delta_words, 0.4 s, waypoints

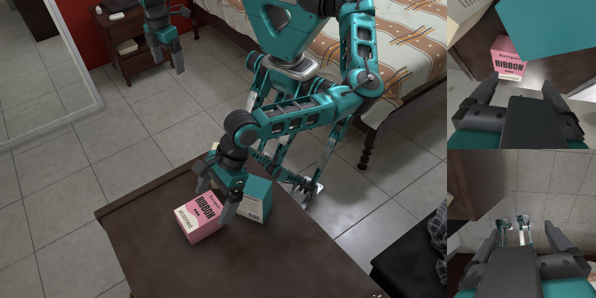R -220 538 868, 0 100 0, -72 0 69, 94. L -86 637 419, -38 89 -24, 53 0 -85, 94. Camera 749, -7 73 68, 100 10 0

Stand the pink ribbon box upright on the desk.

R right 0 L left 21 up 1 away 25 tipaway 1 tipright 2
